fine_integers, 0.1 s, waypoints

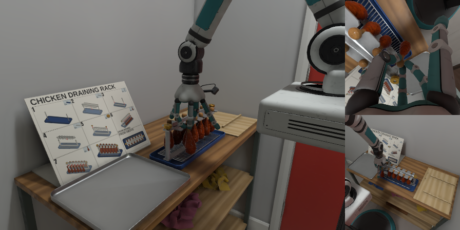R 452 50 936, -1 0 -100, -4 100 0, 14, tips 0 -16 147, 97 -31 142, 8 10 146, -10 14 147, -97 -32 142. Base. Camera 0 747 1234, 57 -76 -30, -79 -61 2
45231,4968,93632,701,-31355,47,1431,0,-1581,14659,9722,-3108,14184,783,1006,14589,-957,1394,14706,-9655,-3162,14181,0,0,0

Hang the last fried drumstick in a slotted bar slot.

45228,5028,93642,510,-31382,8,113,-100,-976,14357,10179,-3251,13815,651,777,14465,-546,631,14262,-9629,-3150,14198,-1,-56,-1
